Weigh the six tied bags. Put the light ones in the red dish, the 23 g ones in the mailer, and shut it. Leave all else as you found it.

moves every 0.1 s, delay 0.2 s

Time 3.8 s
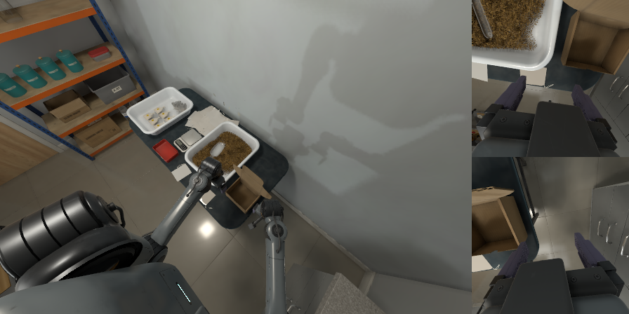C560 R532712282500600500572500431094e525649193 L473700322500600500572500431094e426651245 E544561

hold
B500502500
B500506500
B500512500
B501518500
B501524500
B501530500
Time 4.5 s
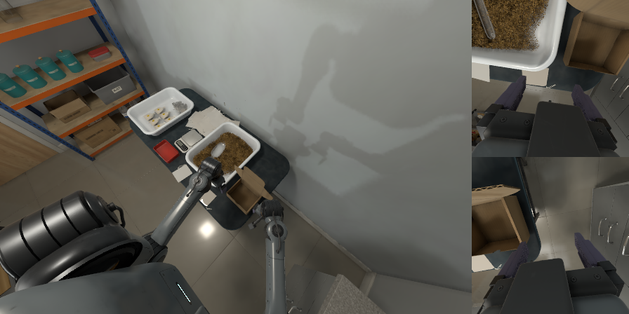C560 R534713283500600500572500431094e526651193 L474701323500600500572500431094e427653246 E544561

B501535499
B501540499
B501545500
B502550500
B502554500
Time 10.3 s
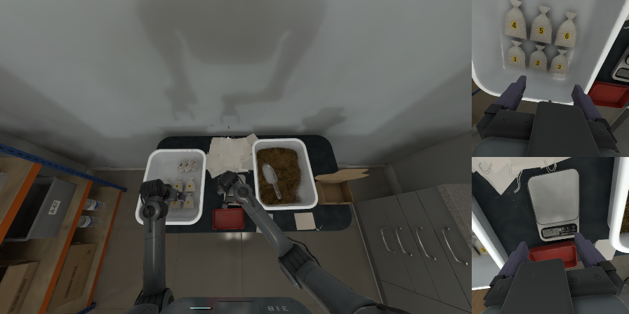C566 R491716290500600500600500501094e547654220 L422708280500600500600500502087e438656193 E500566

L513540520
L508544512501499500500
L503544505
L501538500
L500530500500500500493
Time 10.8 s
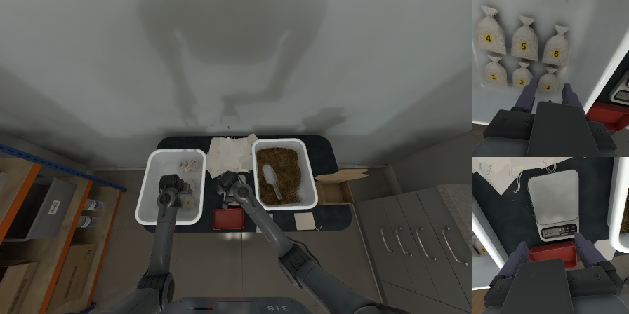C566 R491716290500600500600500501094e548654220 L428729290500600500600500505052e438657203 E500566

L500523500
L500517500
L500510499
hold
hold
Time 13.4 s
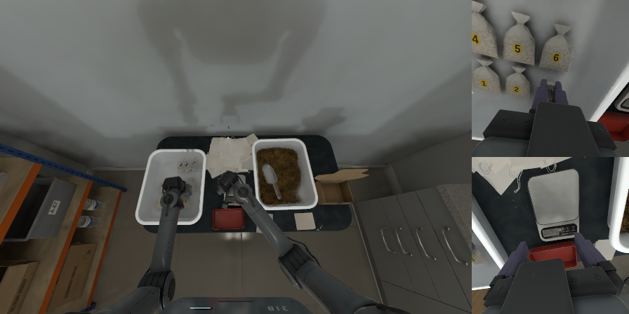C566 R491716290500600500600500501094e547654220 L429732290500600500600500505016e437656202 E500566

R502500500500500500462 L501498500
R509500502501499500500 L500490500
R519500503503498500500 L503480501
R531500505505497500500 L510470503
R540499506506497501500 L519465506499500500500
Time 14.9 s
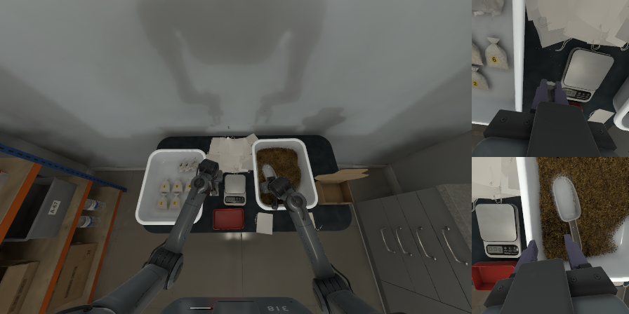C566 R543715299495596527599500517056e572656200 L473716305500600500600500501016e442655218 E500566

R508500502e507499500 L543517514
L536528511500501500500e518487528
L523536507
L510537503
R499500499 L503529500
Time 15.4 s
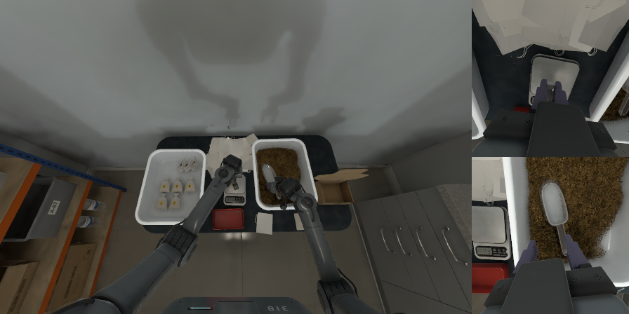C566 R550715300494595530598500519056e575655198 L496726312499600499600501499016e453649234 E500566

L500519500501500499534
L499509500
R500500500
L500500500
hold
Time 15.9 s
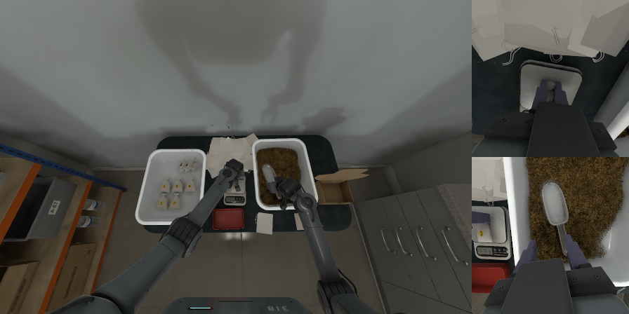C566 R549715300494595530598500519056e575655198 L497737312501600500600499499016e457645240 E500566

hold
hold
hold
hold
hold
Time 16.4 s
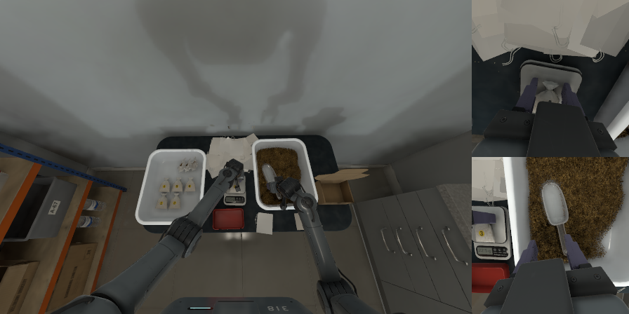C566 R549715300494595530598500519056e575655198 L497737312501600500600499499050e457645240 E500566

hold
hold
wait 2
L500492500
R499500500 L499482500
R493500502500501500500 L494470500
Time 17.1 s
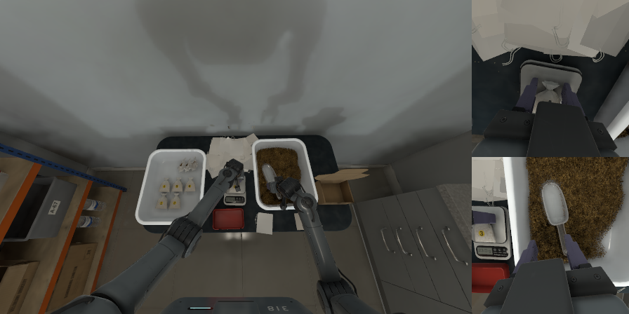C566 R550715300494595530598500519056e575655198 L497737312501600500600499499050e457645240 E500566

R485501504500502500500 L487463500500500501506
R473501507501503500500 L473466501
R464501510501504500500 L460475502
R458502511500505500500 L451486502499499500500
R455501512500505501500 L447495502
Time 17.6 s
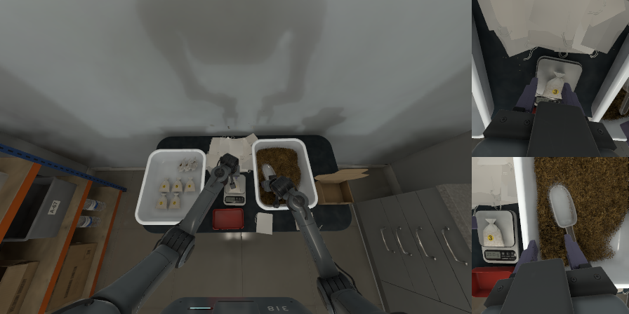C566 R538715303496595531599500515056e576655204 L486719313500600500600500499050e449650231 E500566

R454501513500505501500 L447500501
R454502513500505500500 L447501501500499500500
R453501513500506500500 L448500502
R454501512500506500500 L448500502500499501500
R457504511500505500500 L447500502
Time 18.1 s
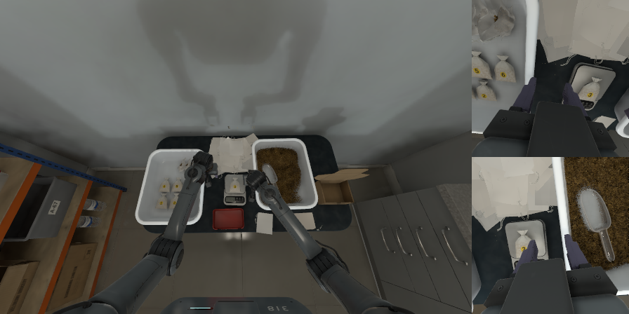C566 R516716309498595531600500506056e570655217 L460718314501600500600499500056e442653226 E500566

R464507509500504500500 L448501502
R477511506 L453507502
R490513502 L461513501500499500500
R499509500 L477517500
R500503500 L491517500
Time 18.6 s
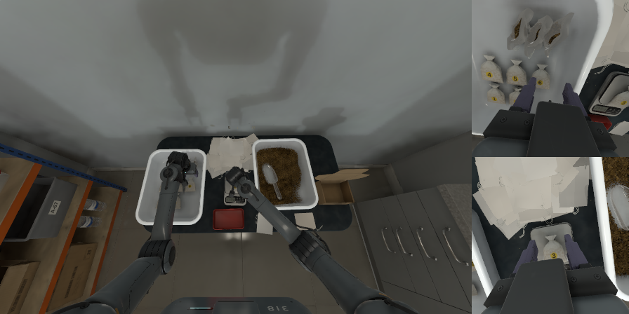C566 R497721314501595531600500498056e557652231 L431721315500600500600500501056e434653225 E500566

L498511500
hold
hold
hold
L500506500500500500496
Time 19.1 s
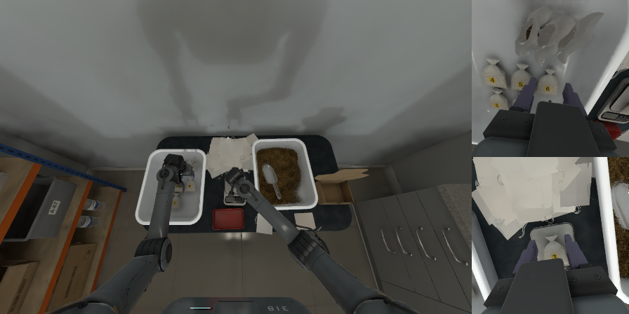C566 R497722314500595531600500498056e556652231 L428725314500600500600500502056e433653226 E500566

R501501500500500500496 L500513500500499500500
R501508500500501500500 L500521500501498500500
R501516500 L500526501501497500500
R500522500501501500500 L500526500
R500525501501501500493 L500522501500499500493
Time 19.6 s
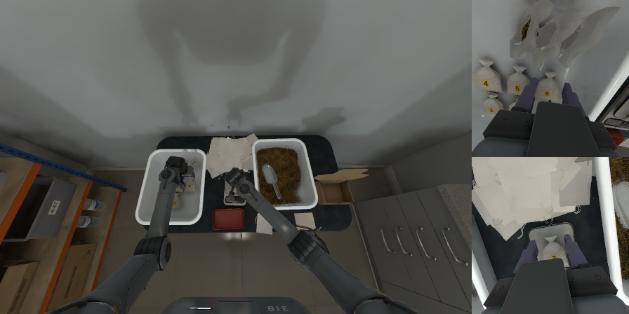C566 R498726314501595531600500498052e555651231 L428734314500600500600500504052e431652228 E500566

R500524500500501501500 L500519500
R499519499 L500514501
R500510499500500500500 L500508500
hold
hold
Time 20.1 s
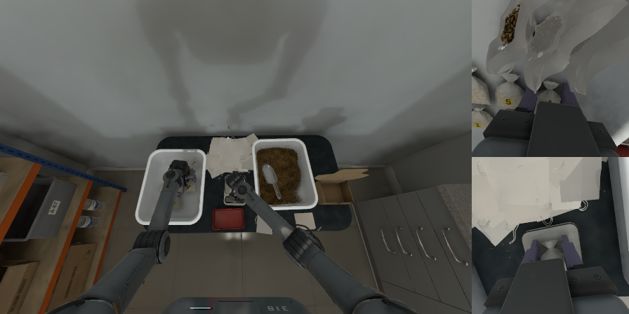C566 R498736314501595531600500496045e552651233 L428743314500600500600500505045e431651232 E500566

R500500501500500500464 L500500500501500500464
hold
R500500500
hold
hold
hold
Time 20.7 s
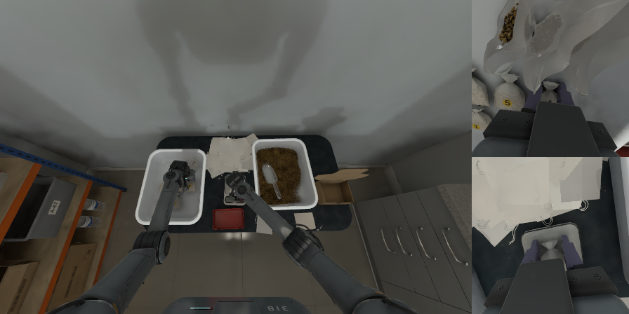C566 R497736314501595531600500496043e552650233 L428743315500600501600500505023e431651232 E500566

hold
hold
R500499500 L500499500
R500494500 L500494500
R500489500 L500489500
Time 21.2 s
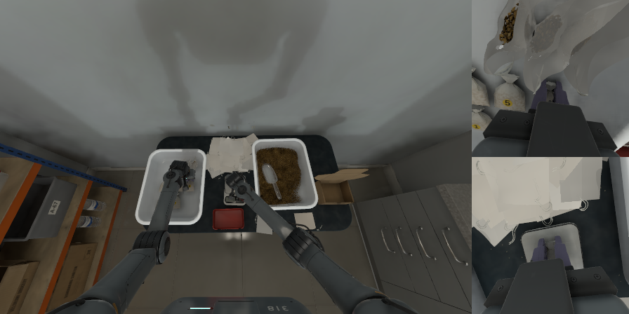C566 R498736314501595531600500496018e552651233 L428743315500600501600500505017e431651232 E500566

R500482500 L500482500
R500478500 L500478499
R500481500 L501480500
R500486500 L501487500
R500492500 L500493500
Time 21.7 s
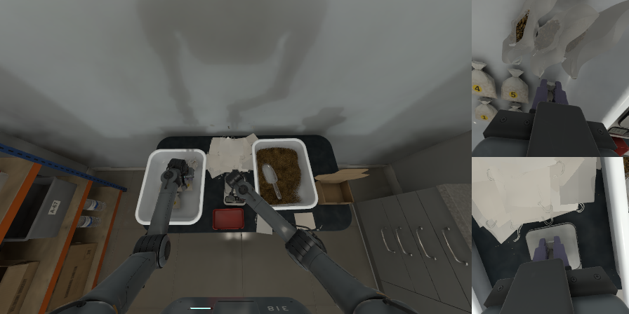C566 R497729314501595531600500496016e554651231 L428736314500600501600500505016e431652228 E500566

hold
hold
hold
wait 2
R501492500
R504483499
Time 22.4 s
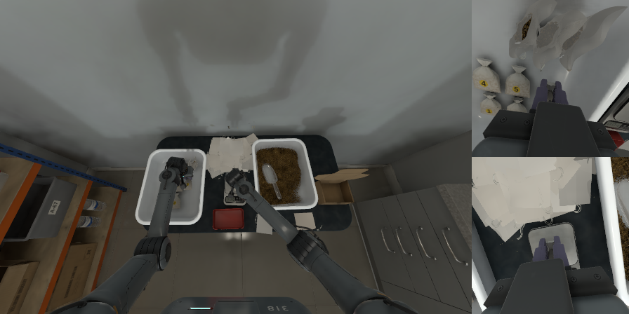C566 R498725314501595531600500496016e555652231 L428732314500600501600500505015e432653227 E500566

R517477497
R530477493
R542486490499499500500 L501500500
R549496488e530504473
R552501488500499499500e528503471
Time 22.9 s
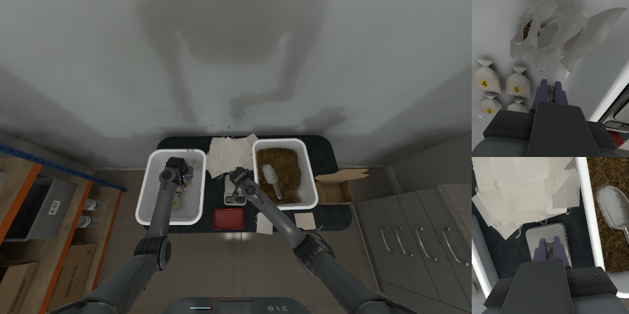C566 R507715312500595532600501497016e565654223 L428732314500600501600500505015e432653227 E500566

R553501489e522502469
R552501488500499500500e516501468
R551500488 L499498500
R551500488 L500492500
R551500488499499500500 L502484500
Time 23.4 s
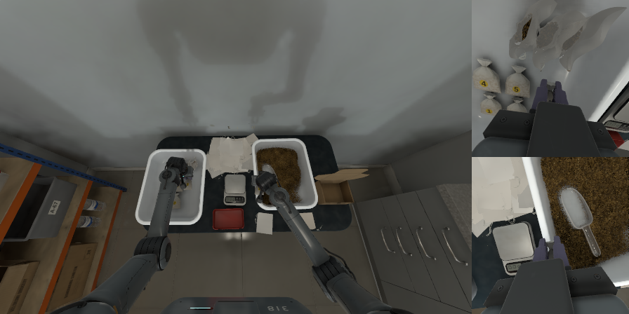C566 R533715306500595531600500499016e575655210 L428732314500600501600500505015e432652227 E500566

R551500489 L508473500
R552501489 L515466500
R552500489500499499500 L529471499499501500500
R553500489 L542481498499502500500
R553501492 L549491498
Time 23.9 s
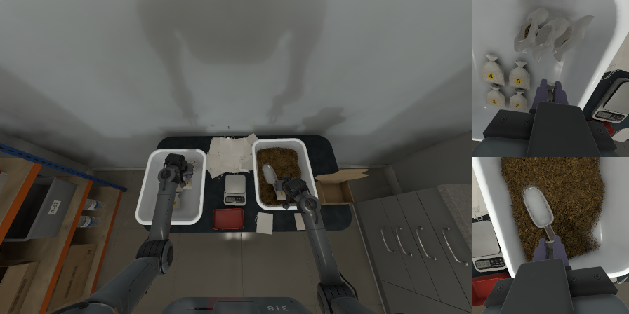C566 R561715300499595531600501500016e574655195 L432721315500600501600500505015e434653225 E500566

R552502494500499500500e499501506 L551498499499501500500
R552502497 L551501499499502500500
R554502500 L552501499500502500500
R553504501 L552501499
R553504503 L551502498500501500500
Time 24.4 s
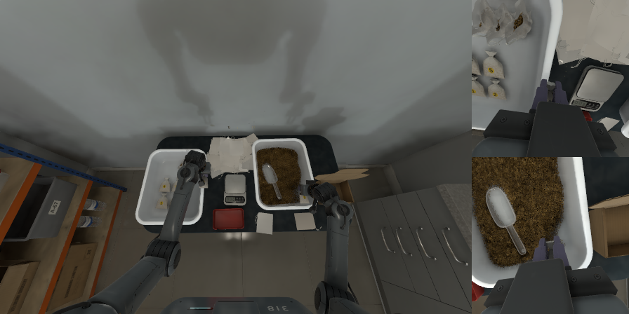C566 R590716296499595531600500502016e572655195 L457716314499600499600501502015e441653225 E500566

R553504505 L551503499500502499500
R553503506 L550506499500502499500
R553504505 L545516499500502500500
R552504505 L537527498
R550504505 L524534499
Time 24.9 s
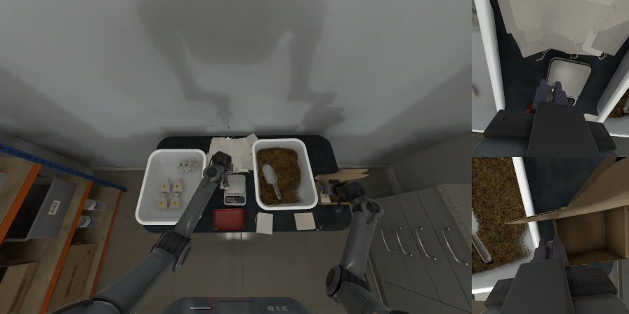C566 R619718298499595531600500502016e584653206 L486718313500600500600500499015e449650231 E500566

R546503504 L512536500
R535503503 L504530500
R523502502 L500520499500500499534
R511501501 L499510499
L499503500
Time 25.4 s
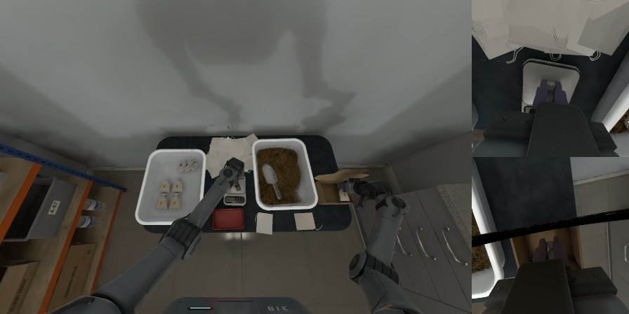C566 R645720301499595531600500502016e600645216 L498735313499600500600501498015e457645240 E500566

hold
hold
hold
hold
hold
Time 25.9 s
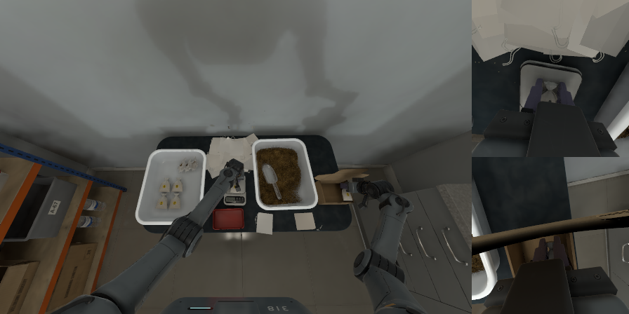C566 R648721301500595531600500502016e602644217 L497737313500600500600500498047e458644241 E500566

hold
hold
hold
hold
hold
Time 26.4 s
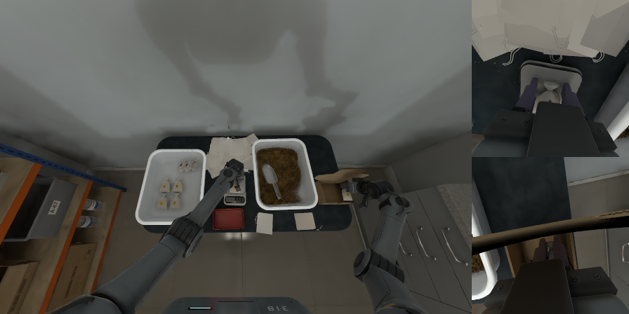C566 R648721301500595531600500502016e602644217 L497737313500600500600500498049e458644241 E500566

hold
R500507501
R500515503
R500525505
R500533506
R500534506
R501529505
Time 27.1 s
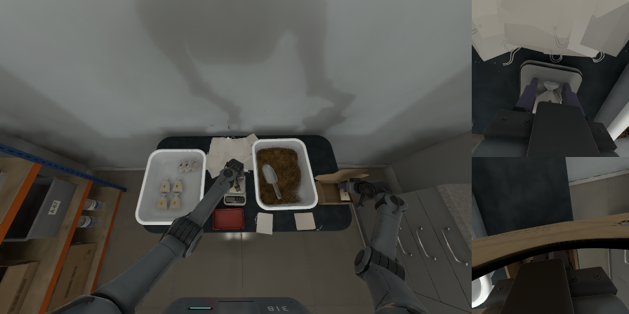C566 R648729303499595531600500502016e603642222 L497737313500600500600500498049e458644241 E500566

R501523503
R500516502500500500520
R500509501
hold
hold
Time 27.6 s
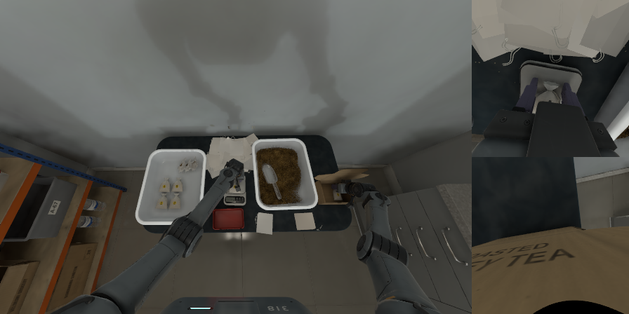C566 R648742305499595531600500502016e605638232 L497737313500600500600500498049e458644241 E500566

hold
hold
R500498500 L500498500
R500491499 L500492500
R500481498 L499483500
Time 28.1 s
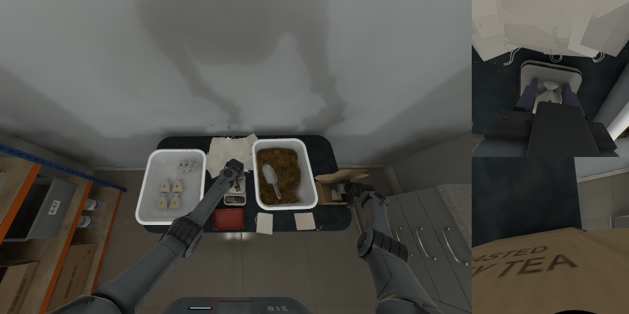C566 R648742305499595531600500502036e605638232 L497737313500600500600500498049e458644241 E500566

R500468496 L495471498
R497457495500500500520 L488463496500500500506
R488454493e487514475 L475466493
R477459492 L462475491
R461475492 L452486489
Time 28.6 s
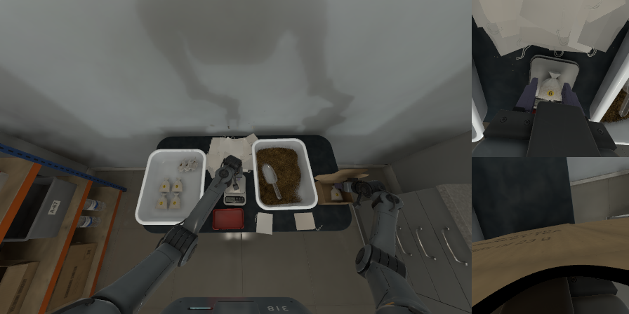C566 R646723302500595531600500502036e601644218 L492722311500600500600500498053e451650231 E500566

R450491493 L450495487500499501500
R444498494 L449500486
R443499495 L449501487
R444499495 L450501488500499500500
R445499495 L450500488
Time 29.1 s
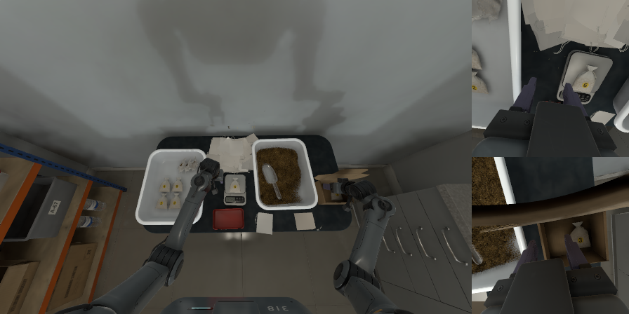C566 R620716298500595531600500502056e585653207 L465718304500600500600500499055e441655217 E500566

R445499495 L449500487
R444499497 L450500487
R444500500 L451501487500499500500
R445500502 L451501488
R446500505500501500500 L450500488
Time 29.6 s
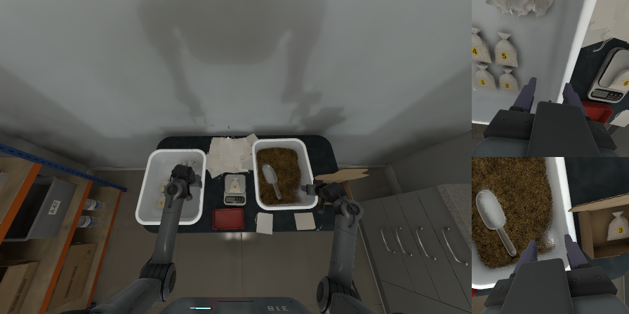C566 R593715296500595531600500502056e574655197 L440718298500600500600500500055e438656208 E500566

R446500508 L451501488
R446501510 L455507489500499501500
R446501511 L463513490
R446501512 L477516494
R447501512500501501500 L491516498
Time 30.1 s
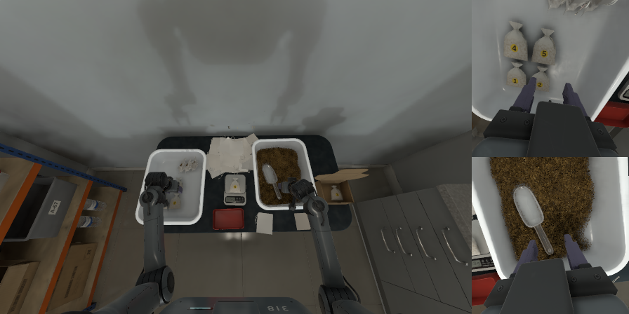C566 R559716300500595531600500501056e576655196 L412721290500600500600500502055e436656204 E500566

R447501513 L498510500
R446501513
R446501512500500500500
R446501512500501500500 L500500500
R446501512
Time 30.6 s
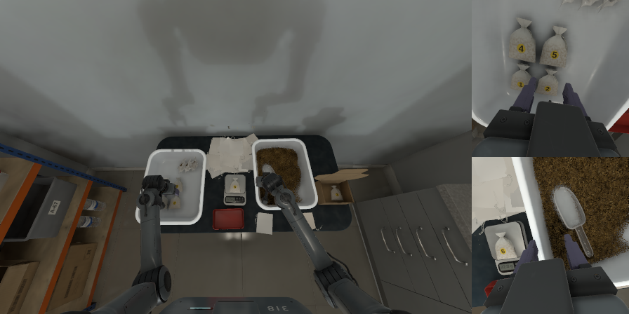C566 R529716307500595531600500499056e573655212 L410725290499600500600501502055e434656204 E500566

R446501512
R449502511
R454504510500501500500
R469510507
R485515503
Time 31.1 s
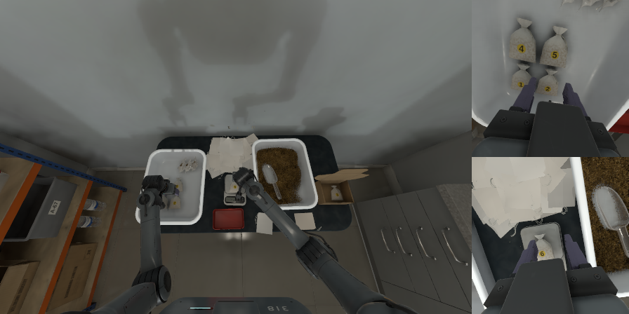C566 R504718313501595531600500498056e563653226 L410725290499600500600501502055e434656204 E500566

R497511499
hold
hold
R500500501
hold
L500501500500500500496
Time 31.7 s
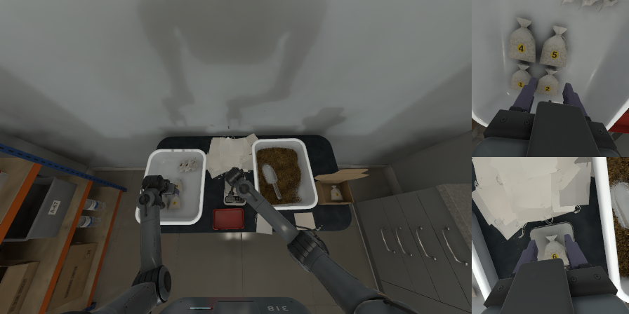C566 R497722314501595531600500498056e556652231 L410725290499600500600501502055e434656204 E500566

R500500500 L500506500
R500501500500500500496 L500513500
R501508500 L500521500
R501516500501501500500 L500526500500500499500e489499506
R501523500501502500500 L500526500e489499507
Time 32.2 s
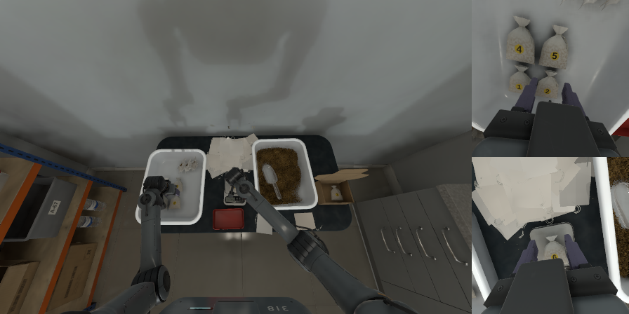C566 R497723314501595531600500498056e555652231 L410731290500600500600500502051e433656205 E500566

R500526500500502500493 L500523500500500500493e493499506
R500524500 L501519500
R501519500 L501515500
R500510500 L499508500
hold
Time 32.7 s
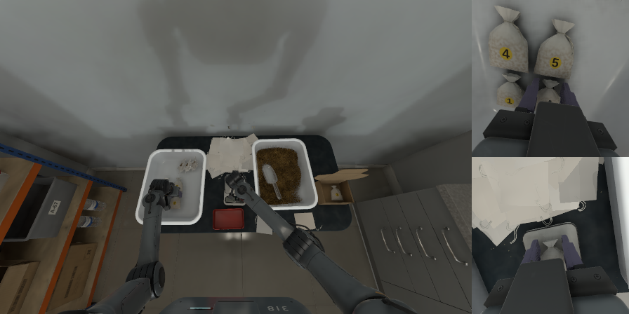C566 R498736314502595531600500495045e551650233 L410743290500600500600500502044e429656208 E500566

R500500500 L500500500
R501500500500500500464 L501500500500500500464
hold
R500500500 L500500500
hold
hold
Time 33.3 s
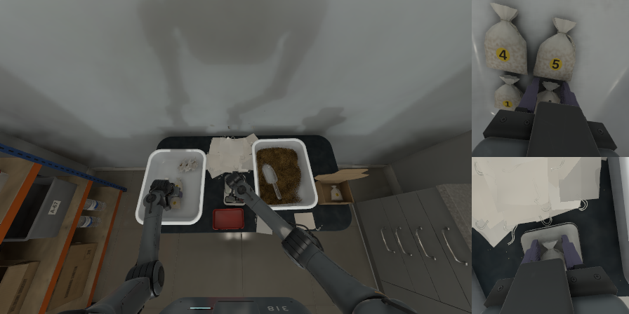C566 R498737314502595531600500495045e551650233 L410744290500600500600500502044e428656208 E500566

hold
hold
hold
R500499500 L500499500
R500495500 L500494500
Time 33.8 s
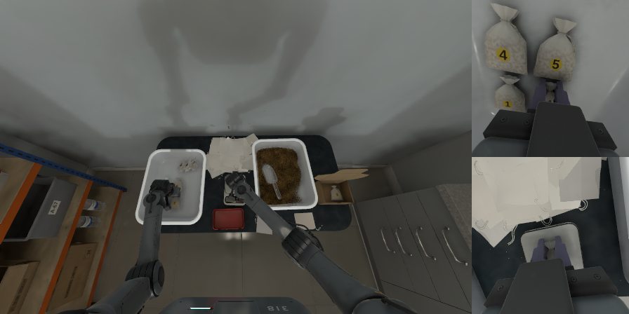C566 R498737314502595531600500495020e551650233 L410744290500600500600500502020e428656208 E500566

R500489500 L500489500
R500482500 L500482500
R500478500 L500478499
R500481500 L500481500
R500486500 L500486500
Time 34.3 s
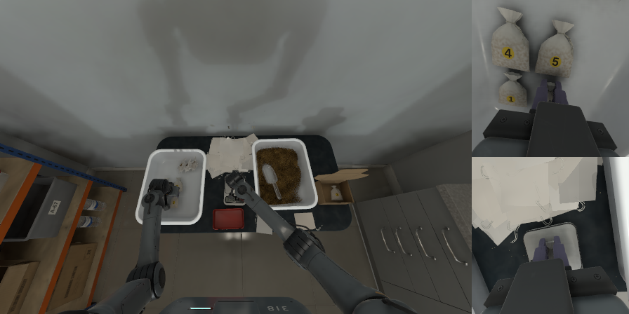C566 R498732314502595531600500495016e553651232 L410739290500600500600500502015e430656207 E500566

R500492500 L500492500
L500498500
hold
hold
hold
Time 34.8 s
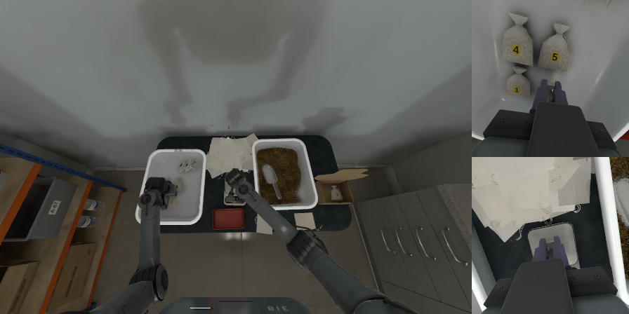C566 R498725314502595531600500495015e555652231 L410732290500600500600500502015e432656205 E500566

hold
R501492500
R503483500
R515478497
R528477494
R540485490500499500500
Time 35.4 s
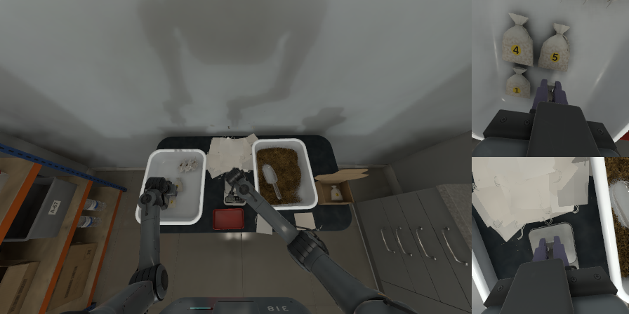C566 R498722314501595531600500495015e556652230 L410733290500600500600500502015e432656205 E500566

R547495489e530506474 L501498500
R550500488500499500500e527504471 L500491500
R551500489500499500500e521503469 L502481500
R551500489500499500500e516502468 L509470502
R551501489500499500500e512501469 L519464505
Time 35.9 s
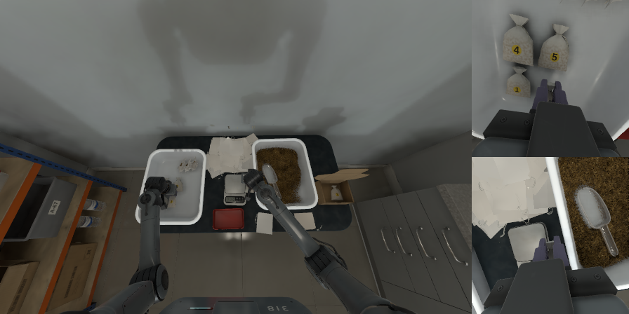C566 R520715309501595531600500497015e571655218 L410730290500600500600500502015e432656205 E500566

R551501489500499500500 L535471509
R550500489 L547484512
R550500489499499500500 L552494513499501500500
R550500489 L553499514
R550500489500499499500 L553501514
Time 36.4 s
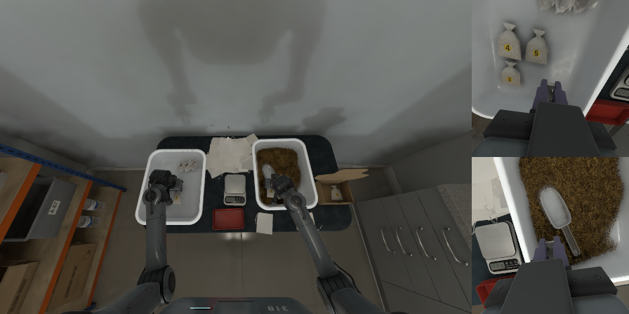C566 R548715303500595531600501499015e576655200 L424716294500600500600500502015e438656205 E500566

R551500489500499499500 L554501514
R551501491500499500500 L554501513
R550502494500499500500e497501504 L553500514501501500500
R551503497 L553500514
R552503500 L554501514500501499500
